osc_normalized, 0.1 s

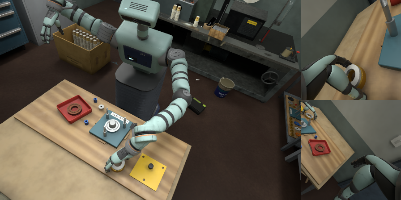R 437 -316 265, 0 0 -100, 100 0 0, 81, tips 13 -10 103, 18 89 104, 3 90 105. L 760 194 29, 0 0 -100, -81 58 0, 76, tips 12 6 104, 20 -83 105, 5 -83 105. Base. Camera 1004 312 740, -66 -13 -74, -36 92 16

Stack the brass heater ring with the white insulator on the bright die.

[0.000, 0.000, 0.000, 0.000, 0.000, 0.000, -1.00, 0.000, 0.000, 0.000, 0.000, 0.000, 0.000, 0.000, 0.000, 0.000, 0.003, -0.001, -0.002, 0.015, 0.002, 0.000, -0.89, 0.000, 0.000, 0.000, 0.000, 0.000, 0.000, 0.000, 0.000, 0.000, 0.000, 0.000, 0.000]
